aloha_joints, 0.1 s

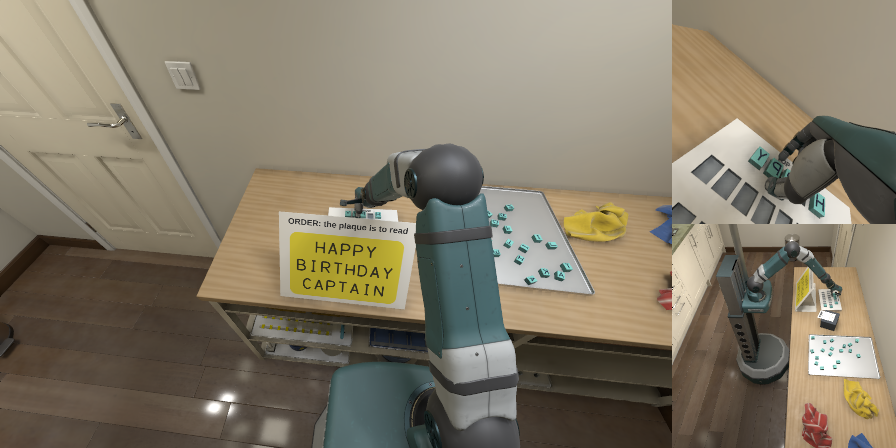R joints -15 44 98 1 12, 662 183 37, -2 13 -99, 100 9 -1, 17, tips 15 25 124, 15 69 125, 6 43 73. Torso joints 620. Base. Camera 16 182 747, 63 7 -77, 12 -99 0
[-0.260, 0.776, 1.703, 0.014, 0.214, 0.17, 0.015, 0.025, 0.124, 0.015, 0.069, 0.125, 0.006, 0.043, 0.073, 0.620, 0.000, 0.000, 0.000]

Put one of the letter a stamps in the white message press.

[-0.259, 0.737, 1.708, 0.049, 0.214, 0.17, 0.015, 0.024, 0.124, 0.015, 0.069, 0.125, 0.006, 0.043, 0.073, 0.620, 0.000, 0.000, 0.000]
